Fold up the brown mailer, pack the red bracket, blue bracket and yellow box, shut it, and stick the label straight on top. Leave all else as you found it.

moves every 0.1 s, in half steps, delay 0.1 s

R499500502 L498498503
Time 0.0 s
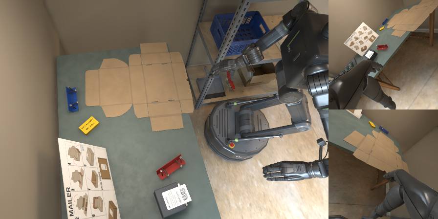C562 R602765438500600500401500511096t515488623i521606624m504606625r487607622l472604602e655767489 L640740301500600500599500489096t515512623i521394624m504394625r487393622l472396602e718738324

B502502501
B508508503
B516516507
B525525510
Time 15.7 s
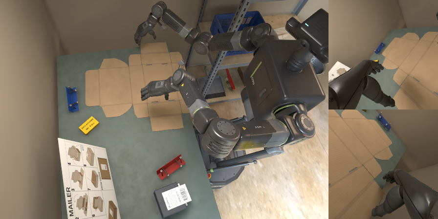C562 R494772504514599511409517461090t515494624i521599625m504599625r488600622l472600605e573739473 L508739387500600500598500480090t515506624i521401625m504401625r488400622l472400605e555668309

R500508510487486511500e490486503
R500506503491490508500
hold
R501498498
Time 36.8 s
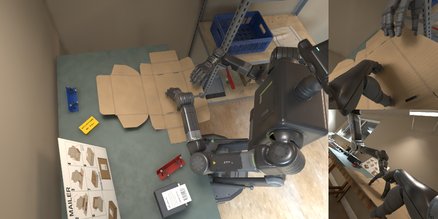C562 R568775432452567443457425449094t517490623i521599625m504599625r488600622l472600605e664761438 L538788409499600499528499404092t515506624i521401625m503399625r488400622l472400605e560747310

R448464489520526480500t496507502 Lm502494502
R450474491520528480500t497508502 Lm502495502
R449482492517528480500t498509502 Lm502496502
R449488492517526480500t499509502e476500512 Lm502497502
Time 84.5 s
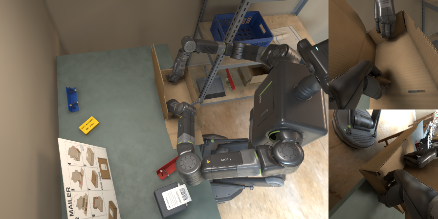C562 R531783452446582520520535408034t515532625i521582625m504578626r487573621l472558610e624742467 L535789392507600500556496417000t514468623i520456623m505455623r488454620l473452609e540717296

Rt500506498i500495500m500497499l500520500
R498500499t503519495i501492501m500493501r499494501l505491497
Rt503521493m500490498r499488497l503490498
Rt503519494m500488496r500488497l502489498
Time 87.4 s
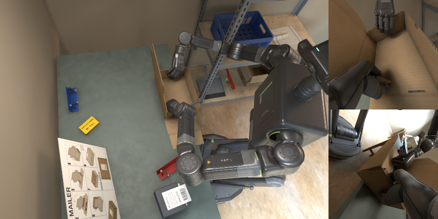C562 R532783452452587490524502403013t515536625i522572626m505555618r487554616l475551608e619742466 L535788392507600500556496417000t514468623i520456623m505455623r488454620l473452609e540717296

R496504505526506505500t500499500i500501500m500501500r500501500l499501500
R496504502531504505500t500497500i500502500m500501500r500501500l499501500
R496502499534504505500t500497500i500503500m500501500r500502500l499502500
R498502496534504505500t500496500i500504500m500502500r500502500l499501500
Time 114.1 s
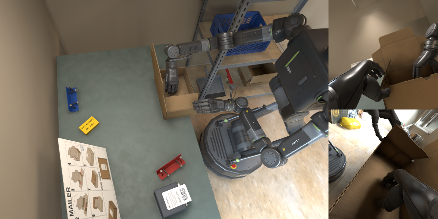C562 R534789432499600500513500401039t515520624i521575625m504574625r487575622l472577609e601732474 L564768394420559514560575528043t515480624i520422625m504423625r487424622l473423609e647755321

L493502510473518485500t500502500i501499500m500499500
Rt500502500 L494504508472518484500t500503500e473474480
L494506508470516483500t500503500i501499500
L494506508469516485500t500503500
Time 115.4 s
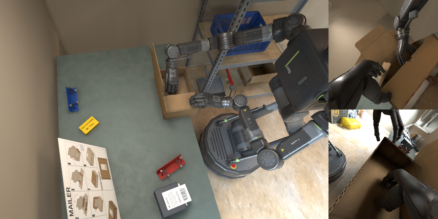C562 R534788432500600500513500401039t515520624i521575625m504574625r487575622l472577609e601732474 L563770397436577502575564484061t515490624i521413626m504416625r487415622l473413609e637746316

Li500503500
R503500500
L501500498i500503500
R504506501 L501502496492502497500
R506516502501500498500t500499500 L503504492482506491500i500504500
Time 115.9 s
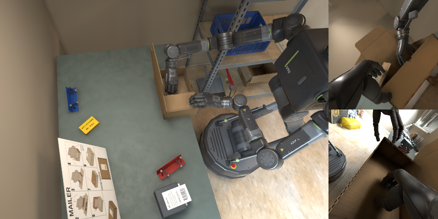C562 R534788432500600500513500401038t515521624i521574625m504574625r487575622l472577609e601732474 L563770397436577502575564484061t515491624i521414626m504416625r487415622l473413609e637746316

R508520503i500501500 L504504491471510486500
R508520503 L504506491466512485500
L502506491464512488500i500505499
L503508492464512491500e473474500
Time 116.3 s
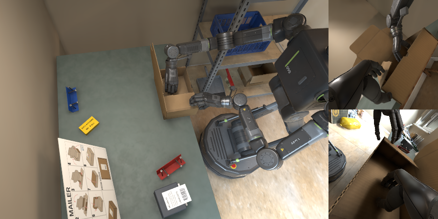C562 R534789432499600500513500401038t515521624i521573625m504574625r487575622l472577609e601732474 L564770395441580493578555471061t515491624i521414626m504416625r487415622l473413609e634742315

L505506494466510492500i500506500e474474501
L508508493466510492500e476476502
L505506494475508494500i500506500
hold
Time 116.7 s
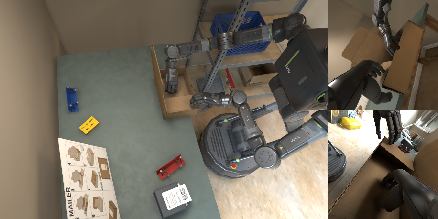C562 R534789432500600500513500401038t515521624i521573625m504574625r487575622l472577609e601732474 L565772393444580478578542454060t515491624i521415625m504416625r487415622l473413609e629738315

hold
L498500499498502499500t500499500r500501500l500501500
Rt500500501 L491504496490510493500t500495500i500507500m500505500r500505500l500505500
L483508490482520487500i500506500l500505500
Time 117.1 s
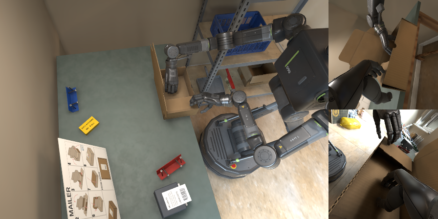C562 R534789432500600500513500401038t515521624i521573625m504574625r487575622l472577609e601732474 L565772393445579475577538449060t515490624i521415625m504416625r487415622l473414609e628736315

L476510485477526483500t500495500m500505500r500505500l500505500
L473514483477526481500t500496500i500505500m500505500r500505500l500505500
Rt501499500 L466518485477526481500t500496500i500500501m500505500r500505500l500505500
L461524489477526481500t500496500m500499500r500505500l500505500
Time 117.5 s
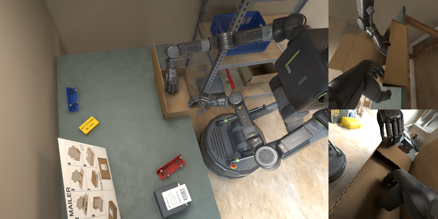C562 R534788432499600500513500401037t514522624i521574625m504574625r487575622l472577609e601732474 L562773392448581473571524434050t515485624i521419625m504422625r487422622l473421609e624729312

L458528489474526481500t500496500i500498500m500499500r500505500l500505500
L457526491475528479500t500496500r500505500l500505500e463446513
L459522492477528481500t500496500m500500501r500501500l500505500e464442516
L458520489477526481500t500496500l500505500
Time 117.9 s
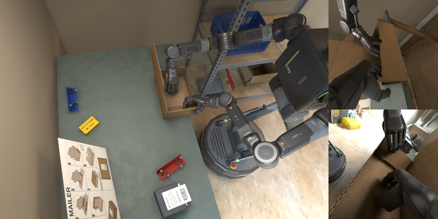C562 R534789432499600500513500401038t514521624i521574625m504574625r487575622l472577609e601732474 L555777391452582469559504419046t515480624i521418625m504421625r487427622l473427609e618721313

L461518489477526481500t500496500m500499500l500505500
Rt501500500 L462516487477526481500t500497500l500505500
L465514487477526483500t500497500l500505500
L467514488477526483500t500497500l500505500
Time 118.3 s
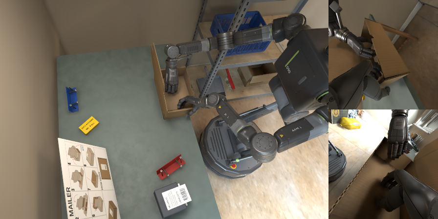C562 R534789432500600500513500401038t514521624i521574625m504574625r487575622l472577609e601732474 L549781389456583465542484411042t515475624i521417625m504420625r487427622l473434609e612710318

L474512491477528483500t500497500l500505500
Ri500500501 L485508494477526483500t500497500l500505500
Rt501501500 L492504497485516489500t500497500i500501500l500505500
Lt499497500l500505500
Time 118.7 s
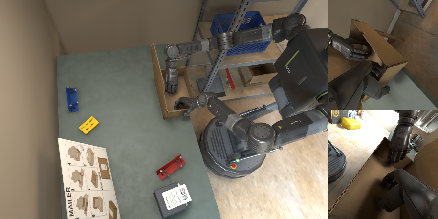C562 R534789432500600499513499401038t514521623i521574625m504574625r487575622l472577609e601732474 L544783387459582460523467408039t516472624i521417625m504420625r487427622l473440609e608705325

Lt499497500l500505500
Rt501501501 L501500498500500500500t500497500
Rt501500501 Lt501497499i500504500m500501500r500497500l498489501
Lt503483497i501508501m500507502r499506501l504507497
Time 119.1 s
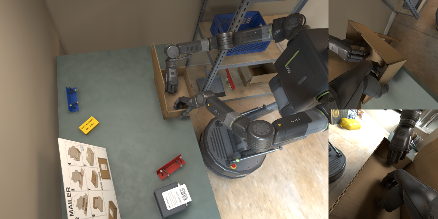C562 R534789432500600499513499401038t514521623i521573625m504574625r487575622l472577609e601732474 L544783387459582459519464409036t515469624i521417625m504420625r487427622l473446609e607704326

Ri500501500 Lt504475491m500508500r499512497l505509497
Rt501499500 Lm500512497l504509497
Lt502481492i500508500m500512497r501511496l504509496
Lr501511496
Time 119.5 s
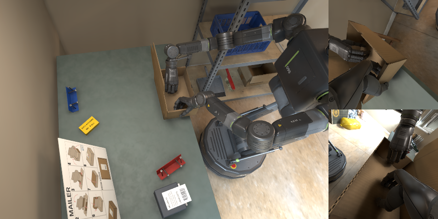C562 R534789432500600500513500401038t514521624i521573625m504574625r487575622l472577609e601732474 L544783387459582460519465408026t517462623i521418626m503423626r486434621l475448608e607704326

Lt501482492m501507498r501511496
Li500503500m501504499r502511495
Lt500482492i500503500r502511495
Rt501500500 L502500501500498500500i501504500
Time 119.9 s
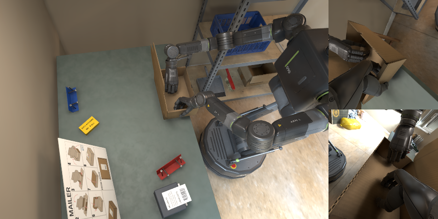C562 R534789432500600499513499401038t514521624i521573625m504574625r487575622l472577609e601732474 L544783387459582460518464409021t517461623i521423626m504429625r486438619l475450607e607704326

hold
hold
Rt501501500 Lm500503499
Rt501502500i500500501 L503500500504498501500m500505498
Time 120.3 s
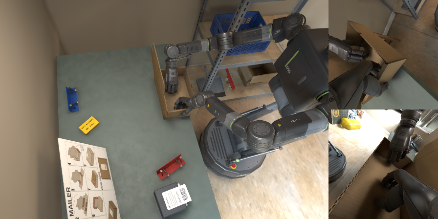C562 R534789432500600499513499401038t514521623i521573625m504574625r487575622l472577609e601732474 L544783387459582460518464409020t517461623i522424626m504430625r486439619l475451607e607704326

L502500497515498503500m500507498
Rt501502501 L502500494524498505500i500504500m500507498
L503502492528498506500i500504500
Rt501501501 L503502490528498506500i500504500m500505498r501508497e518514459
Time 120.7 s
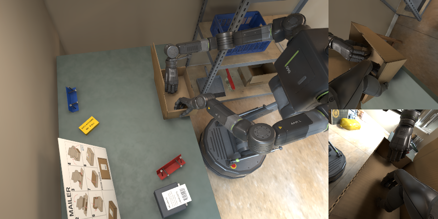C562 R534789432500600499513499401038t514521623i521573625m504574625r487575622l472577609e601732474 L544783387458583464518469407018t516462623i522425626m504432624r486440618l475450607e608705322

Rt501500500 L503502490528496506500
Rt501499500 L502504487528496506500
L502504487531496505500
L501504486526496505500
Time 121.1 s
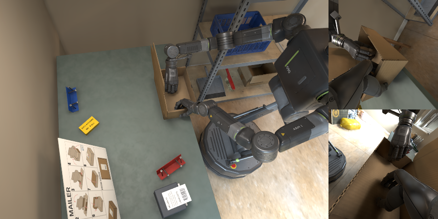C562 R534788432500600499513499401037t514521624i521574626m504574625r487575622l472577609e601732474 L544783387454587480519488403016t515462623i522429626m504434623r486440619l474446609e612707316

Lm500505498
L499506487m500506497
Rt501499501 Lm500507497l505514494
hold
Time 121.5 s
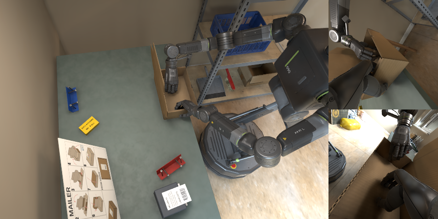C562 R534788432500600499513499401037t514521624i521574626m504574625r487575622l472577609e601732474 L544783387453587490518498402015t514463623i522430626m504435623r486439619l474443610e614709312

Lt503485494m501505498r501507497l502507498
L499504492492494497500t501494498m500502499r500503499l501504499
L499504494479494495500t500501500m500499500r500499500l500499500
L498502496468496494500i500498500m500499500r500499500
Ri500501500 L498502499465496494500t500502500m500499500r500499500l501498500
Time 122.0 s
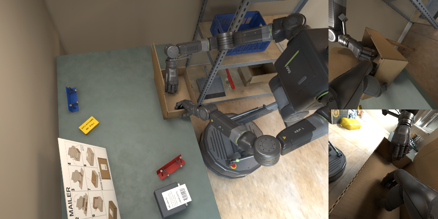C562 R534788432500600499513499401037t514521624i521573626m504574625r487575622l472577609e601732474 L544783387454587484519492402016t514463623i522430626m503434623r485438620l474442610e613708314

Rt501499500 L497500500463496493500
L499500502466498492500
L498500499476498495500
hold
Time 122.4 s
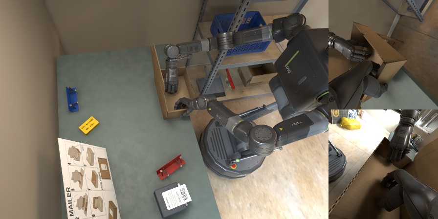C562 R534788432500600500513500401038t514521624i521574625m504574625r487575622l472577609e601732474 L544783387459583463520469407020t514465623i522427626m503432623r485437620l475441610e608705323

Lm500502500
hold
hold
Lt501500501i499505499m501496502r502502502l498505499
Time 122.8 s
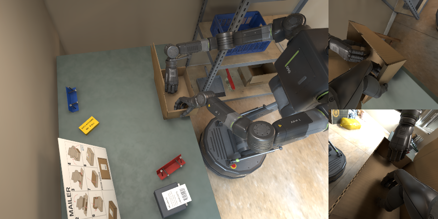C562 R534789432500600499513499401037t514521624i521574625m504574625r487575622l472577609e601732474 L544783387459582460520465409021t514465623i522426626m503432623r485437620l475441610e607704325

hold
Lt501499501r502503501l499505500
Lt501498500i500504499r501500500
Lt501497500
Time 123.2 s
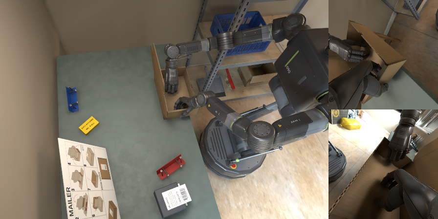C562 R534789432500600499513499401037t514521624i521574625m504574625r487575622l472577609e601732474 L544783387459582460520465409022t515465624i521427626m504429625r487438622l472446609e607704325

Lt501493498i499508499m500502500r500497500l500486500
Lt502483494i499514497m500505499
L500500497t503475489i499520495m500508498
Lt503477489i499521494
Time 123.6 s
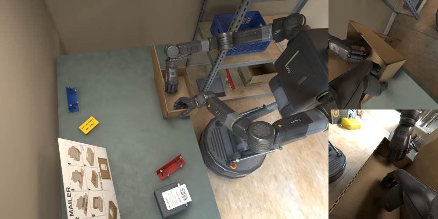C562 R534789432500600499513499401038t514521624i521574625m504574625r487575622l472577609e601732474 L544783387459582460520465409017t515461623i521428626m504431625r487436622l472434610e607704325

Lt502480491i500519495r500504499l500501500
Lt502487495i500512497r500503499
Lt502485494i500512497r500503499
L500498503503502500500t502482491i499513496m500502499
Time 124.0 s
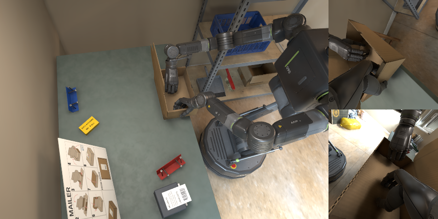C562 R534789432500600500513500401038t514521624i521573625m504574625r487575622l472577609e601732474 L544783386460582459520464409007t515457622i521434625m504436623r487438621l472434610e607704325

L500500500510502503500t502480490i499513496
L501500498518500503500i499514495m500503499r500502500l500501500
L501500498521500505500i500515496
L501500498522500504500e512508469
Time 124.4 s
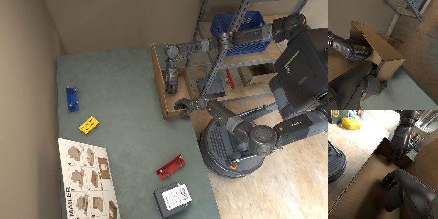C562 R534789432500600500513500401038t514521624i521573625m504574625r487575622l472577609e601732474 L545783386458584465520471406006t515456622i521434625m504436623r487439621l472435610e609705322

L501500498522500504500t503481491r500501500
L501502498522500504500m501504499r501503499
L501502498521500505500
L501502496521500505500r501505498l500501500
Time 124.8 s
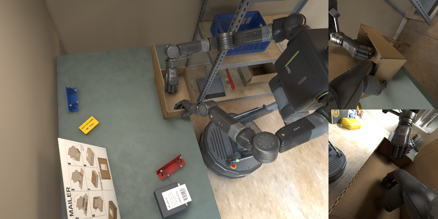C562 R534789432500600499513500401038t514521624i521573625m504574625r487575622l472577609e601732474 L544783385456587476521484403005t514456622i522436625m504436624r487438622l472435610e611707316

L501502496522500504500r500505498
L501502496518500503500
Lt503482492m500505498
hold
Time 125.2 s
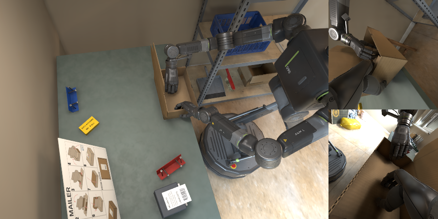C562 R534789432500600499513499401038t514521624i521573625m504574625r487575622l472577609e601732474 L545784385453588489521499402004t514455621i522436625m505436624r487436622l472436610e615710311

Lt504482492l500502499
hold
L500502500t504485494i499512496
L500510500500500503500t503490497i499509497m500503499
L500520503501500506500t503494498i499507498m500502499r501506498l501501500
L500528503500498507500t503495498i499505498r501505498l501500500
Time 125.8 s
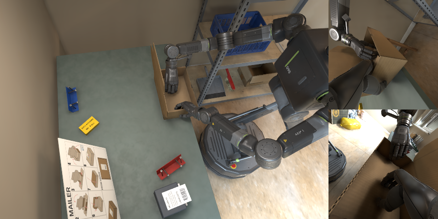C562 R534789432500600499513499401038t514521624i521573625m504574625r487575622l472577609e601732474 L545784385452587489520500402005t514456622i521437625m504436624r487437621l472437609e615710311

L502534501498498509500t503496499i500502499m499500500r501503499
L502538501497500508500i500501500m500499501r500502499
L502540501497500508500t502493498i500501500m500498501r500499501
L503540500t502493498
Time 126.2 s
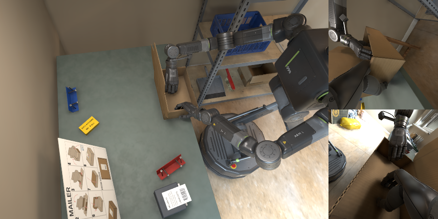C562 R534789432499600499513500401038t514521624i521573625m504574625r487575622l472577609e601732474 L544786386447584489521501402008t514460623i521438624m504436624r488439621l473437609e617715311

L504538498
Lt502493498r500501500
Lm500499500
hold
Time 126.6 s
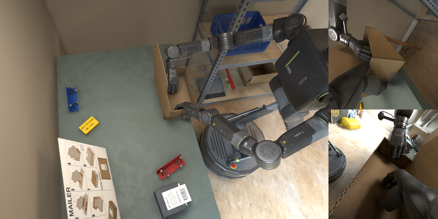C562 R535789432499600499513500401038t514521624i521573625m504574625r487575622l472577609e601732474 L544787386448585489522501402009t513460624i521439624m504435624r488438622l473437609e617716311

L501526498495502506500t503494498i500499500l499499500
L501506498498500503500t503500500m500501501r500499500l499498500
L501492498499500502500t502507501i500498501r500497500l500497500
L501484498500500503500t502510501i500498501
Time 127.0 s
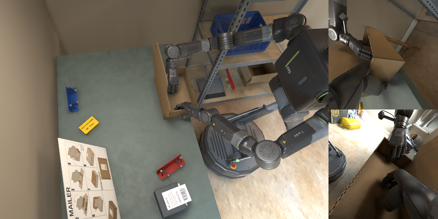C562 R534789432500600499513500401038t514521624i521573625m504574625r487575622l472577609e601732474 L545787386450586489523501403010t514461624i521438624m504435625r488438622l472435609e616715311

L498476499m500501500
L499468502
L498460503e495474494
L499456504e493470492
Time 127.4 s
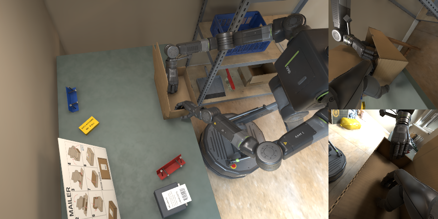C562 R534789432500600499513499401038t514521624i521573625m504574625r487575622l472577609e601732474 L545782386449585489522501403020t515470625i521436625m504436625r488435622l473434609e617714310

L500464503e495476494
L500482503e498488496
Le500496500
hold
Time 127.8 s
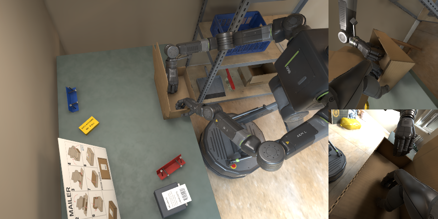C562 R534789432500600499513499401038t514521624i521573625m504574625r487575622l472577609e601732474 L545776387448585489522501403020t515471625i521436625m504436625r488435622l473434609e616709308

hold
R507496500 L500500500t500497500i500502500m500502500r500502500l500502500
R508472496 Lt500494500i500505500m500505500r500505500l500504500
R506448492 Lt500494500l500504500
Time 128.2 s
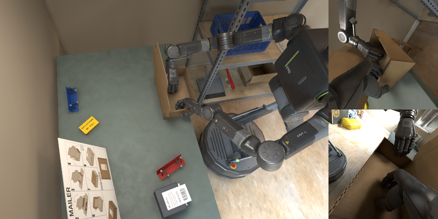C562 R535788432501600500513500401039t515520624i521574625m504574625r487575622l472577609e601732474 L544777387449585489522501403017t515469625i521437625m504437625r488437622l473435609e616709309

R504430491t500499500 Lt500495500i500505500m500505500r500505500l500504500
R505428489 Lt500495500i500505500m500505500r500505500l500504500
R505432489 Lt500497500i500505500m500505500r500505500l500504500
R504434491 Lt500494498i500502499m500501499l500506500
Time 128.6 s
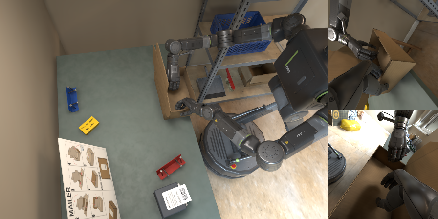C562 R535776430500600500513500401040t515520624i521574626m504574625r487575622l472577609e601731477 L544776387449585489522501403008t515465625i521442626m504442626r488442622l473440609e616709308

R503438490 L499498494t501485494i500505497m500502498r500502499
R497452478 L490498473t502476490i499509496m500504497r500503499
R490466466 L482498447t502477490i499511496m500505497r500504498
R486480458500498500500 L473498428m500506497
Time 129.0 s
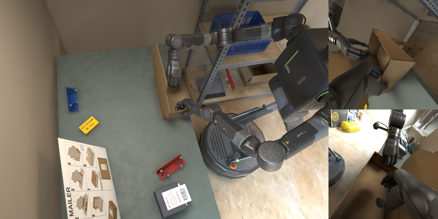C562 R535766428500600500513500401040t515519624i521574626m504574625r487575622l472577609e599729478 L544776386449585489522501402005t515462624i521443625m504442625r487442622l473445609e616709308

R485482459 L473496428t502479491r501505498
R485482459 L473496428t502480492i499513495
R486480462 L476498431t501480492r501503499
R486480462 L476496431
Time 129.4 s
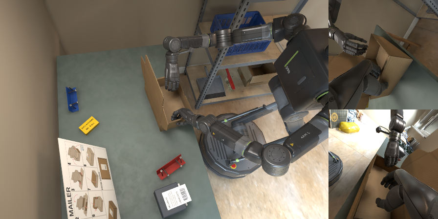C562 R532762419500600500514500401040t515519624i521574626m504574625r487575622l472577609e596725471 L538776370449585489522501402004t516461624i520442626m503443625r488444622l473445609e618703303

R487480461 L475496429
R485480459 L475498429
R485480459500498500500 L475500429
R486482462 L474498431
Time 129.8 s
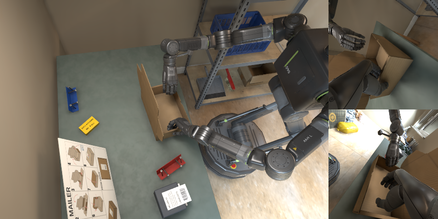C562 R528759412500600500514500401040t515519624i521574626m504574625r487575622l472577609e593720464 L533776356449585489522501403004t516462624i520442625m503443625r488444622l473445609e621704299

R486480462 L474496431500498500500
R486480462 L474496431
R489480465 L477496436
R494488478 L486498458
